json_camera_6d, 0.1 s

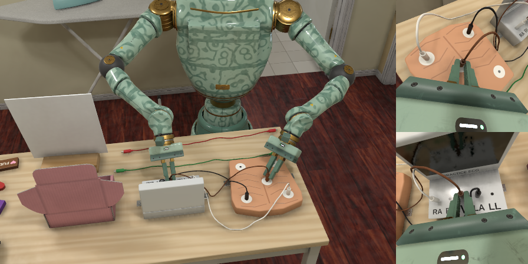R -91 163 1364, 16 99 -5, -98 15 -14, 11. L 241 143 1377, -47 88 5, -74 -42 52, 12. Base. Camera 1080, -2 -75 -66
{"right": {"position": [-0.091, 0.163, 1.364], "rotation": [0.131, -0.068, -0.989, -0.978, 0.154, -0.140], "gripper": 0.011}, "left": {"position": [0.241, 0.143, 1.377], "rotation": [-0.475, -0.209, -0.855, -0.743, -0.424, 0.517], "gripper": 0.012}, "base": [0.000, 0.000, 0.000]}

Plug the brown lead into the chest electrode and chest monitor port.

{"right": {"position": [-0.091, 0.167, 1.367], "rotation": [0.130, -0.064, -0.990, -0.978, 0.156, -0.138], "gripper": 0.000}, "left": {"position": [0.241, 0.147, 1.380], "rotation": [-0.476, -0.204, -0.855, -0.744, -0.426, 0.516], "gripper": 0.000}, "base": [0.000, 0.000, 0.000]}
